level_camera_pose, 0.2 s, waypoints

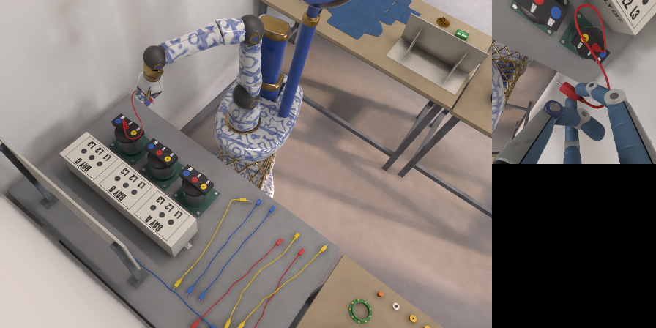R -271 1143 901, -24 96 14, -82 -28 50, 20, tips 0 28 100, 13 3 145, -12 2 144. Base. Camera 1488, 7 87 48, 100 -8 0
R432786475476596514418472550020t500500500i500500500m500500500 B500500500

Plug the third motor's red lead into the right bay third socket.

R425774477470592524428462558005i486499494m513500494
